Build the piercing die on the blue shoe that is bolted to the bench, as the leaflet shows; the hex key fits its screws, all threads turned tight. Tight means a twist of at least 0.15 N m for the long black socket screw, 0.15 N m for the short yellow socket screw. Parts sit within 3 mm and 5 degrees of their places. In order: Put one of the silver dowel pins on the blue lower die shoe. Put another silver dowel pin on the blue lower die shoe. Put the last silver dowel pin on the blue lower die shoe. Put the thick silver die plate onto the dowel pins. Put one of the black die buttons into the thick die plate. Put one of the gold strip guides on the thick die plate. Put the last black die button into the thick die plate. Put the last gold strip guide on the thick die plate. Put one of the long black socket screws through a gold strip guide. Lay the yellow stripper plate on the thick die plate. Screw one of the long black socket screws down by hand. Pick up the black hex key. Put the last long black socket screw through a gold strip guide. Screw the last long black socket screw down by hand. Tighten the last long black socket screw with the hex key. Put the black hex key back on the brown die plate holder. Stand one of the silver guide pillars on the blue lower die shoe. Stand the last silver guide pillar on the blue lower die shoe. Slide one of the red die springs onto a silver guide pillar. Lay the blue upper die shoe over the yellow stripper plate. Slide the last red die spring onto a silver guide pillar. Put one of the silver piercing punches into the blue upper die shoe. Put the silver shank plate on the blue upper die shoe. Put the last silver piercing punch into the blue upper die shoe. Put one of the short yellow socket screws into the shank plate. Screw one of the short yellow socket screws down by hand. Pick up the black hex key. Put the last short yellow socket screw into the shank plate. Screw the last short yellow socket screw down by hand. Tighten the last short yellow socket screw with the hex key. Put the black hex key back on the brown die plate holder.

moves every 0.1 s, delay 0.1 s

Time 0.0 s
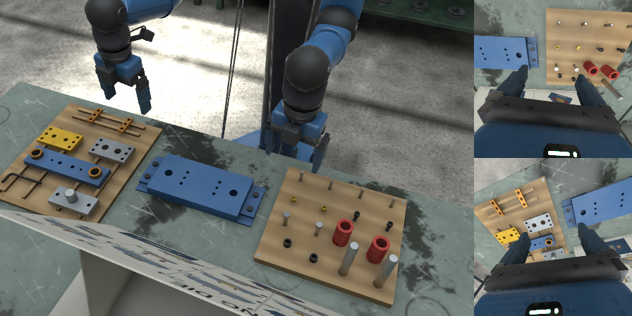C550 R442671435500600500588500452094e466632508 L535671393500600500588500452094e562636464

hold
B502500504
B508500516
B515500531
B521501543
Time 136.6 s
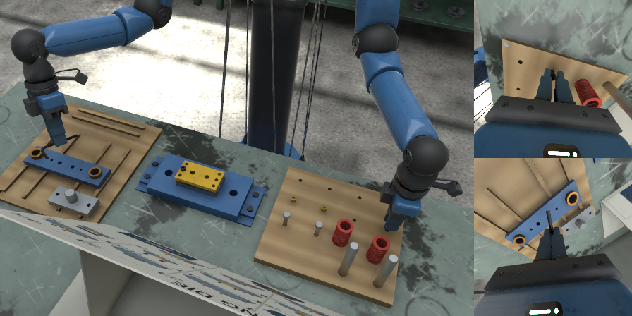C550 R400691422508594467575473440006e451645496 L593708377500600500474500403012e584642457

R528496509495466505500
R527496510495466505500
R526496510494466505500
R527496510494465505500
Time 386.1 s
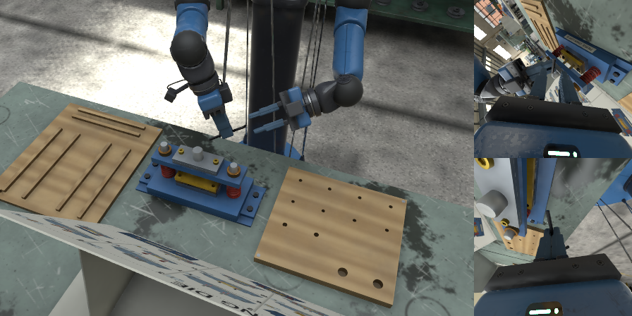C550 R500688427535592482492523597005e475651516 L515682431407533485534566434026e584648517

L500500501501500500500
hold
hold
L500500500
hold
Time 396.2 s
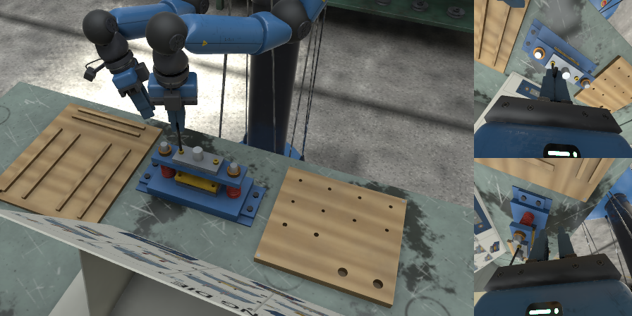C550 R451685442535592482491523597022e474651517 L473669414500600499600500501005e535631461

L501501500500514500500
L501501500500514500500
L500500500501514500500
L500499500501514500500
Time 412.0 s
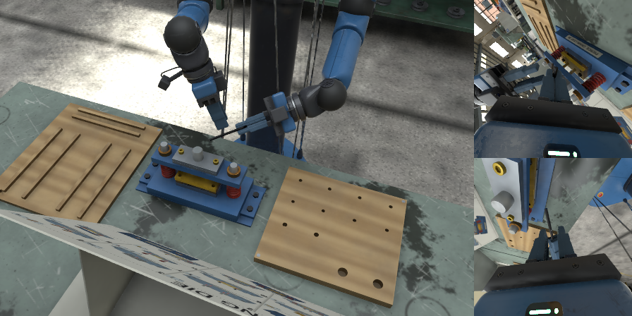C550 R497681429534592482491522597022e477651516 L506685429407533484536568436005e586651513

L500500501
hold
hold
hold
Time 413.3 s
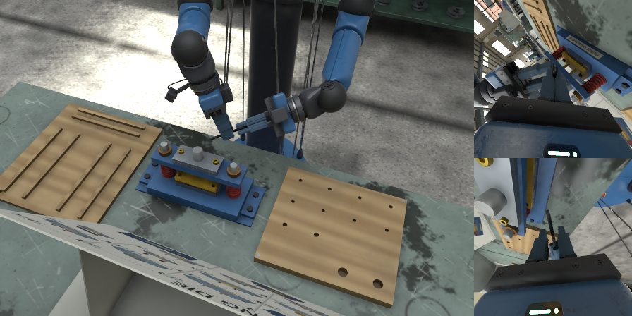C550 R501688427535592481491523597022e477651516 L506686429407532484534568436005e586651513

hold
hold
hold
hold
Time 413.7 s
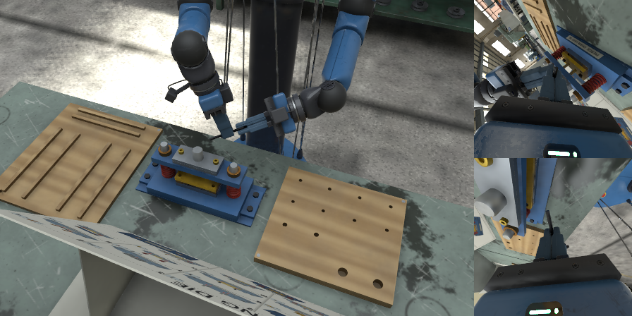C550 R501688427535592482490523597005e477651516 L506686429407532484535568436005e586651513

hold
R500500500
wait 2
R501500500 L500500500500500500521
hold
L501499500
R500500500
L500500501
hold
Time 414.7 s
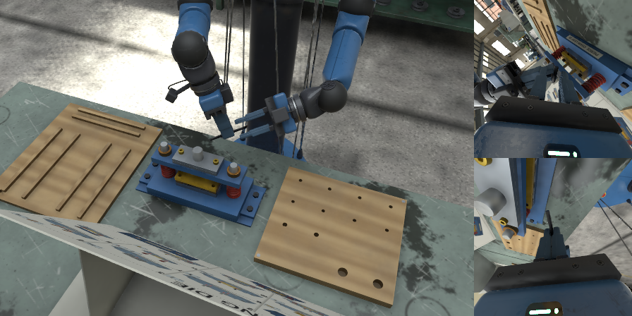C550 R501688427535592482490523597005e477651516 L506686429407532484535568436026e586651513

hold
hold
L503498500
L508497501
L512496502
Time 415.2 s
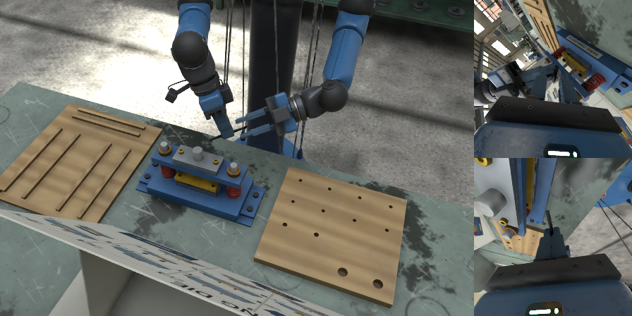C550 R501688427535592481491523597005e477651516 L507685430407532484535568436026e586650514

L514495503
R500493501 L514495503
R500483501 L514495502
R496476499501503500500 L512496500500500498524
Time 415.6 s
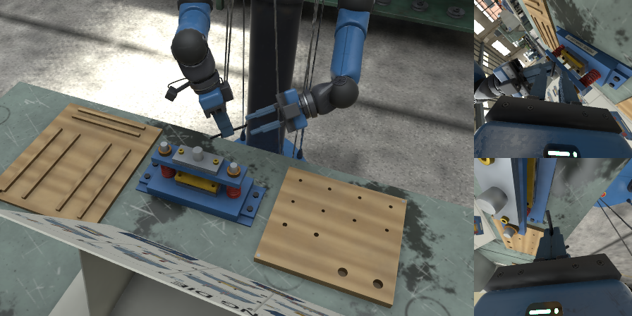C550 R501686427535592481491523597005e477651516 L513683431407532484535568436026e586650517

R490473498502508500500 L508499496501499495500
R480474498504515499500 L508501491502498491500
R467477497507524498500 L510500487503497487500
R460481495508529498500 L512500485503497484500
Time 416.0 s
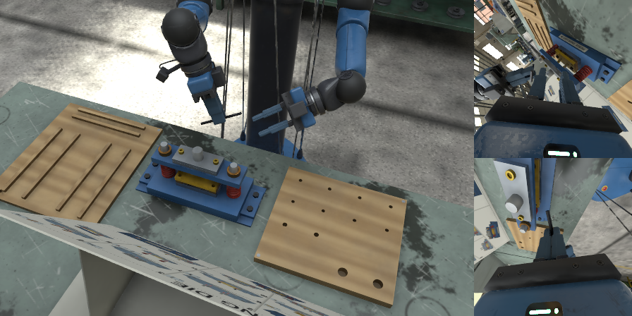C550 R494675426532592480508519598005e476651513 L518683428411542482543566438036e585650517

R460488495507531497500 L512501484503496483500
R461494495506532496500 L513501483503496483500
R460498495506532497500 L514500484503496483500
R459500495507532497500 L515500484504496483500
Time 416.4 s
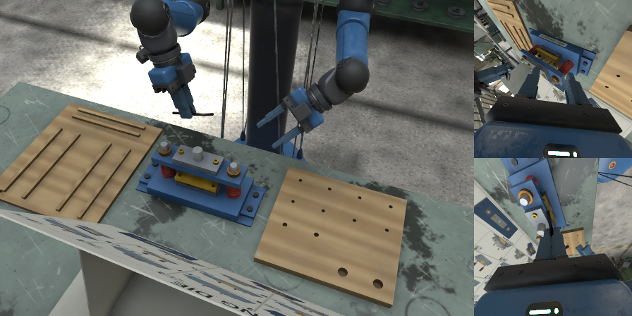C550 R476670424527593475554507584005e475650509 L524683421426564480562555444050e584651511

R457502495506532496500 L515500484504496483500
R458505495505532496500 L515500484503496483500
R460508495504533495500 L515500484503496483500
R461511496503533494500 L515499484503496483500
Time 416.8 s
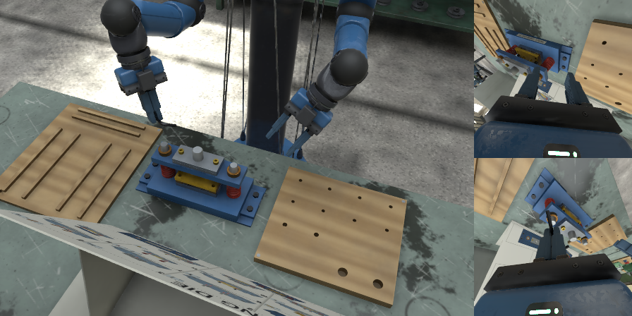C550 R457672422520594472588496548005e472650506 L531683414446582480578540451050e582651502

R461514496502532494500 L515499485503496483500
R461516495502532495500 L516499485504496483500
R461517495502533495500 L516498485504496483500
R461517495501532494500 L515498485503496484500
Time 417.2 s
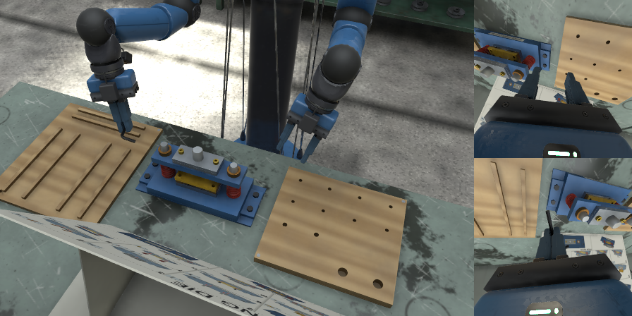C550 R440678419513594467599486499005e468649505 L538683407470594483589520458050e579650492

R460518496501532494500 L514498486503496485500
R460517496502533494500 L511498489502497488500
R460517496502533494500 L508498492502498491500
R460517496500532494500 L505498496501499494500
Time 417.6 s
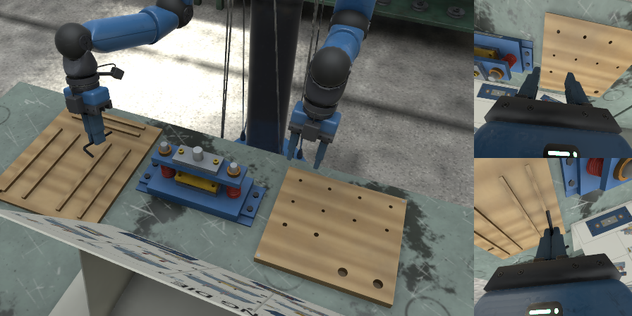C550 R422686417505594465584477451005e464648502 L543682401491599485593503464050e575647482

R460518496498532493500
R459518495497532492500
R458518495496532492500
R458517495495531493500 L500500500
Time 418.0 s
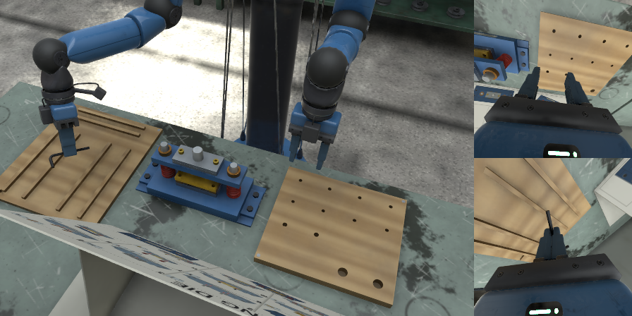C550 R403695415499593462547467418005e457646498 L544682401495599486593500464050e574647480

R458517495496531493500
R458518495496532492500
R458518496495531492500
R464515497496528493500
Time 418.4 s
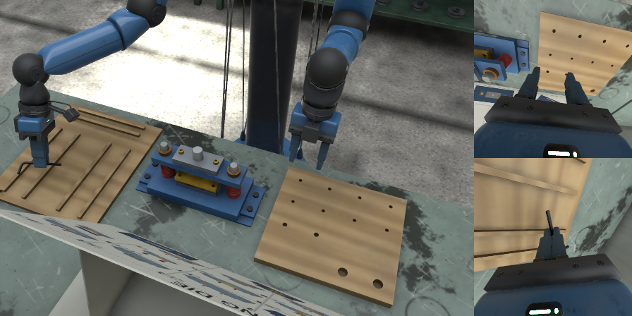C550 R384703413491591459499459409005e448642493 L544682400495599486593500464050e574647480

R474511497497523495500
R483510498498515497500
R491512499499506499500
R495513499
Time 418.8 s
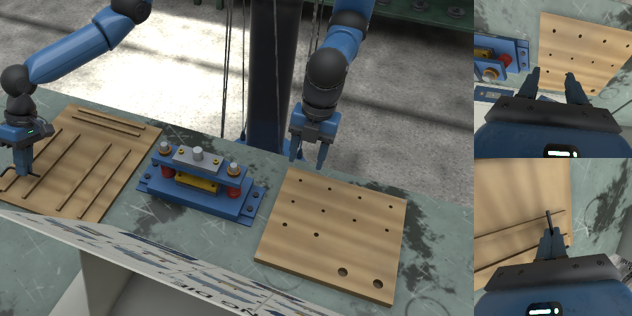C550 R374709412485590459470456415005e441637488 L544682400495599486593500464050e574647480

R498514500500500500500
R500510500
hold
hold
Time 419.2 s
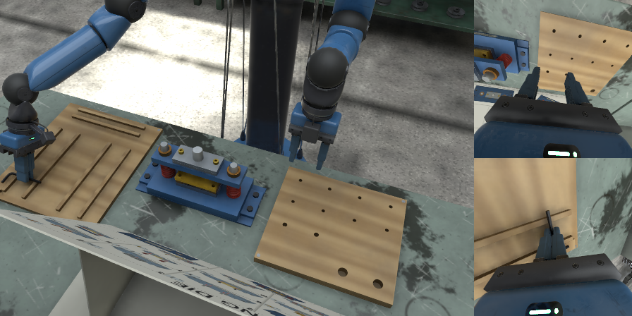C550 R373714411485590459469456416006e438635486 L544682400495599486593500464050e574647480

R501500500
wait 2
R500499500500500500513
R500499501
hold
R500498501
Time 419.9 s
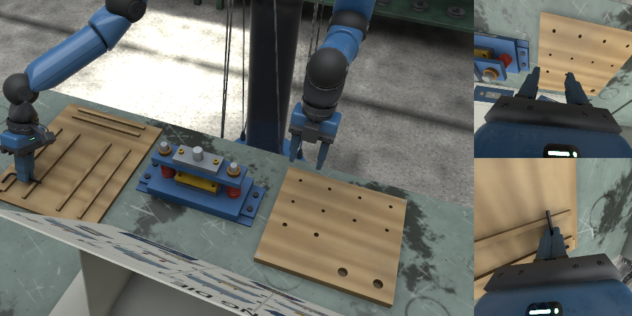C550 R373714412485590459469456416011e438635486 L544682400495599486593500464050e574647480

R501494502
R502490504
R501485503
R501480503500500500532
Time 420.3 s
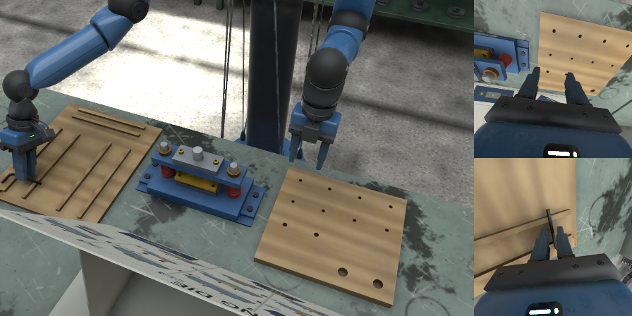C550 R373712412485590459469456416018e440636488 L544682400495599486593500464050e574647480

R503473507
R505468512
R505467515
R505470515
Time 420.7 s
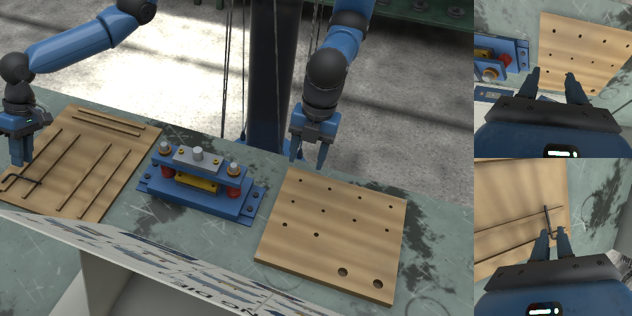C550 R375700416484590459469456416025e444640492 L544682400495599486593500464050e574647480

R505477511
R503485506
R501493503 L500500500
hold
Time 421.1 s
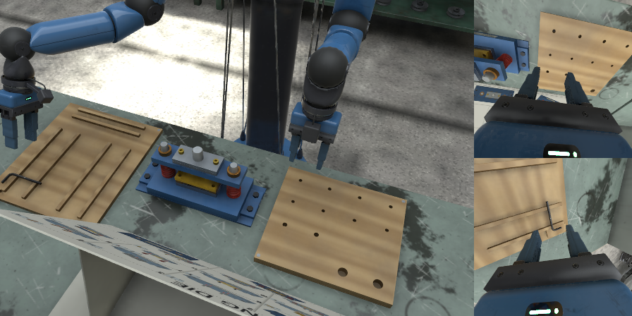C550 R376690421484590459469456416050e447642496 L544682401495599486593500464050e574647480

hold
hold
hold
hold
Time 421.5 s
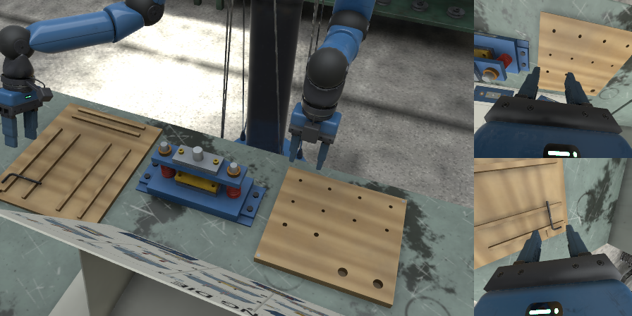C550 R376689421485590459469456416050e447642496 L544682400495599486593500464050e574647480

hold
hold
hold
hold
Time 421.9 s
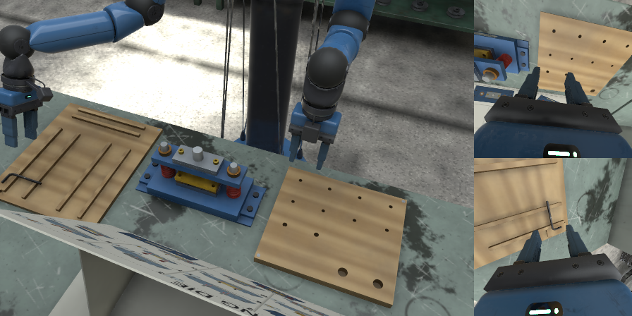C550 R376689421485590459469456416050e447642496 L544682400495599486593500464050e574647480

hold
hold
hold
hold
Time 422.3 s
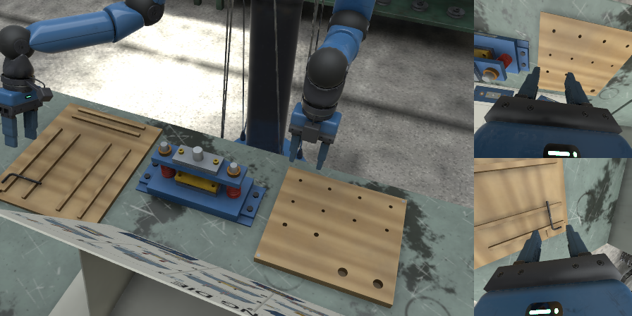C550 R376689421485590459469456416050e447642496 L544682400495599486593500464050e574647480

done
